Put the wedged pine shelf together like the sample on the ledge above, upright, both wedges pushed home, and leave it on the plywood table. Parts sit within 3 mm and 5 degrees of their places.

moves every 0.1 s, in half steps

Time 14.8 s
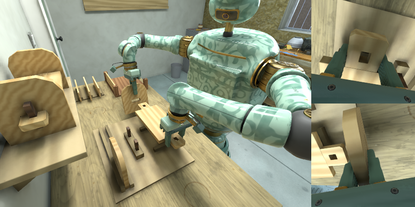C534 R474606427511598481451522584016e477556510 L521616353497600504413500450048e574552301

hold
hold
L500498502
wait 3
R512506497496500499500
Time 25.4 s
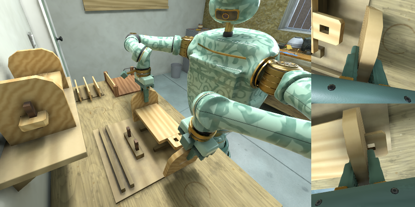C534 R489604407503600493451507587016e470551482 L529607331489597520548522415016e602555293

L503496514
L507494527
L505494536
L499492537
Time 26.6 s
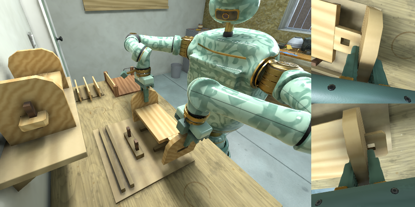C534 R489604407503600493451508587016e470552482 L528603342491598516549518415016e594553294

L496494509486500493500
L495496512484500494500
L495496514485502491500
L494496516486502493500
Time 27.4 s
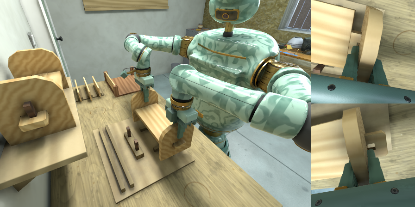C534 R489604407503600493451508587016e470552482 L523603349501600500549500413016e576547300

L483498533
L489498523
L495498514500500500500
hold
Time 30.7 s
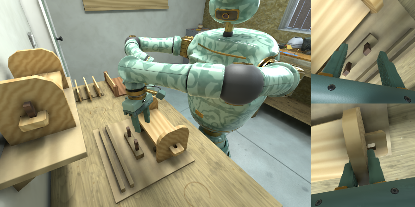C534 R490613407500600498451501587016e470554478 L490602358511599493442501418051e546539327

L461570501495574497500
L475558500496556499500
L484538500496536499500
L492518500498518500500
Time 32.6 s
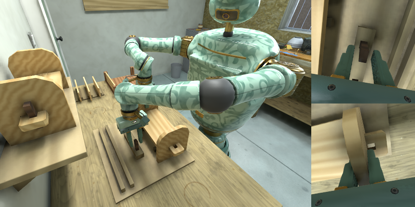C534 R490613407500600498451501587016e470554478 L483624357509598485413500450030e540551334

R500504500502500500540 L500504500500500500470
R500504500502500500540 L500500502
R502502500502500500527
R502500501
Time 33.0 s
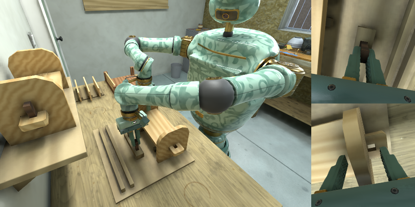C534 R490613407500600500451500587056e470554478 L483625357509598485413500450011e540551334

hold
hold
L500496500
L500486500
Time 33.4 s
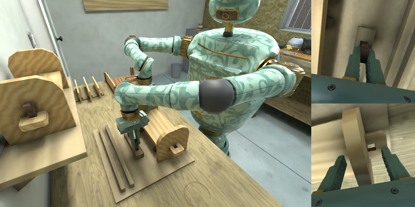C534 R490613407500600500451500587060e470554478 L483624357509598485413500451011e540551334

L502472500
L504454499500496500500
L506440492498488500500
L514446474497462503500
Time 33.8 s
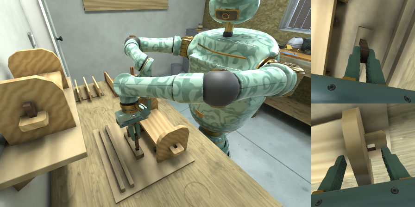C534 R490613407500600500451500587060e470554478 L484614356509598485416499445011e541546333

L524460455497434505500
L530472445497418505500
L531476443495414503500e532500455
L532478445493414504500e529498460
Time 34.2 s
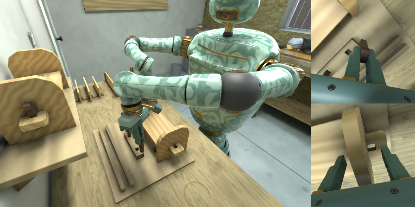C534 R490613407500600500451500587060e470555478 L489609346513598488454495411011e547543324

R500496500 L532480445492416502500e528496464
R500486500 L532478445492416502500e531494466
R502470501 L532478447492416500500e529498468
R502440500 L534478453491416498500
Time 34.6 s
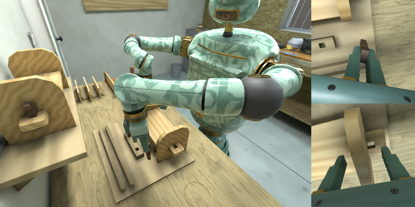C534 R490609407500600500451500587060e470553478 L496604334519598493521489403011e554542317

R499418496500504500500 L535482460493414498500
R486422479501526498500 L538484470493416498500
R473442457503550495500 L540486480493416496500
R460472438502572491500 L544490495494416493500
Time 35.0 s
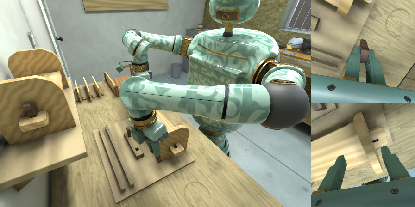C534 R486595401502600500473500596060e470545474 L504601328523597501573483434011e560542311

R455496427501584489500 L548492509496416493500
R455516427500588490500 L551494524496414493500
R458528432498588490495 L552496535498414492500
R465544443496590491500 L552500543500414492500
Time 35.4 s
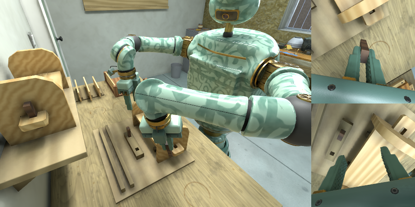C534 R478597388509600498528500596059e471550462 L513600333524597511596479481011e569546304

R469560450494590491493 L549504548500416492500
R475568459494584493500 L537508551500422492500
R480568468495576495500 L525512550502430493500
R486552479495556497500 L512512538503448495500
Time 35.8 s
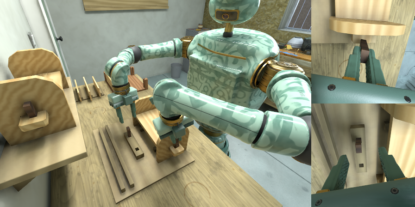C534 R472612378510599488581499559052e472562458 L521602344518595524588474539011e576555300

R493534487496534499500 L506508525503468497500
R496516493496516501500 L503504512501484498500
hold
hold
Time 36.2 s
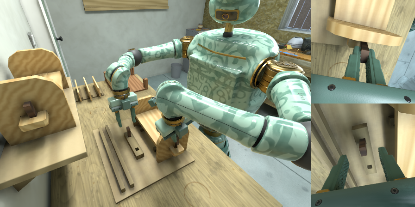C534 R472615377509598485587500550052e472567458 L522603346516595527583472548011e577558299

R500500502 L500498502
hold
hold
hold
L502498501
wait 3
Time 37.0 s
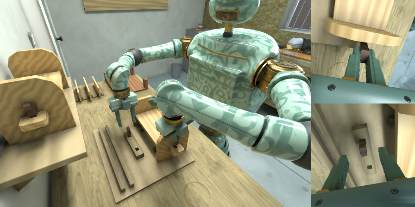C534 R472615377508598485587500550052e472567458 L522603346516595527583472548011e577558299

R501510498500500500493
R503522497500502500481
R503536497
R501540498
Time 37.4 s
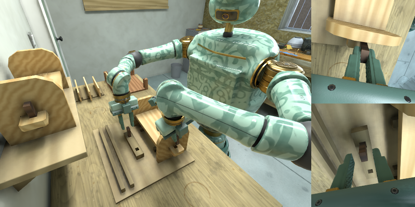C534 R472621376508598485587500549033e473569458 L522603346516595527583472548011e577558299

R501534498
R502522500
R502510500
R500502500500500500467
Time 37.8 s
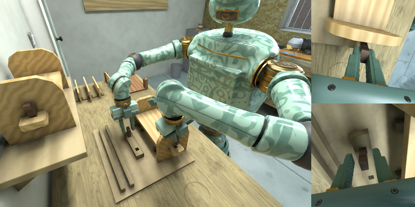C534 R472625376508598485587500549033e473573457 L522603346516595527583472548011e577558299

hold
hold
hold
hold
R500488502
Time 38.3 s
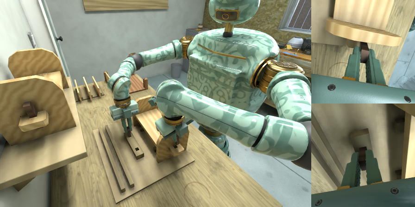C534 R472625376509598485587500549011e473572457 L522603346516595527583472548011e577558299

R500474502
R500454502
R498440509
R481438538503500495500
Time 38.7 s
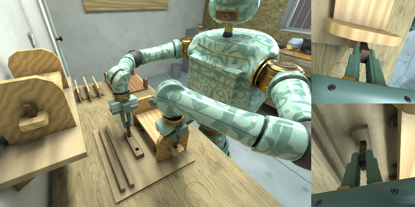C534 R472618376508598485587500549011e472568458 L522603346516595527583472548011e577558299

R464446569506500490500
R452452590507500488500
R452454598509500487500
R472458604511500485500
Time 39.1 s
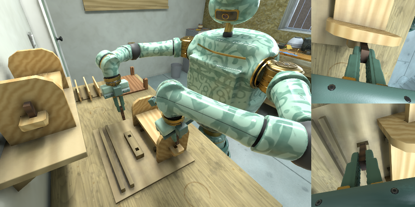C534 R462606393516598489587491549011e470560470 L522603346516595527583472548011e577558299

R501464603511500485500
R546478585511498485500
R582490564511498485500
R596504538509500487500
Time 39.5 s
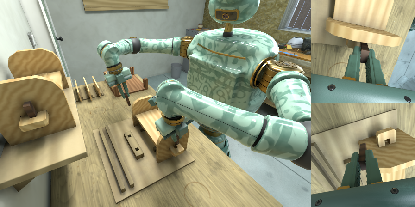C534 R469601411526597496585479548011e470557484 L522603346516595527583472548011e577558299

R586512516508500490500
R565514503506500492500
R540512496504500493500
R519506495
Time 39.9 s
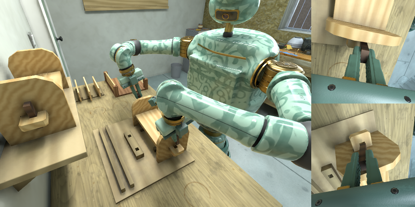C534 R482603413531595500584473547011e470561485 L522603346516595527583472548011e577558299

R508502498
hold
hold
R503502497
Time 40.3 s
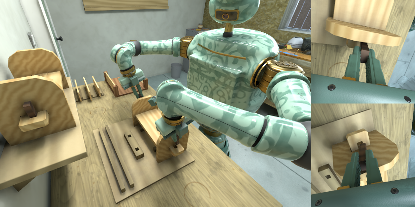C534 R483603413532595500584472547011e470561485 L522603346516595527583472548011e577558299

R504504493
R506504490498498500500
R506504490 L500500500
R503508495 L495508505
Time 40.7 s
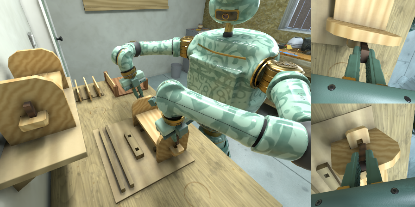C534 R484605411532595500583472548011e470562483 L522603346516595527583472548011e577558299

R502512500 L492518510
R500514502 L494518510498502500500
R500512502 L499514504
R500510500 L502510500500500502500
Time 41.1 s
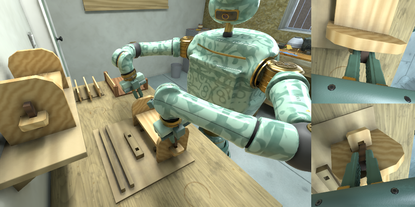C534 R484608411532595500583472548011e470564484 L521607347516595526584473547011e575560300

R500506500 L502508500
R500504498 L498504499
R498502499
R496502499 L496500499
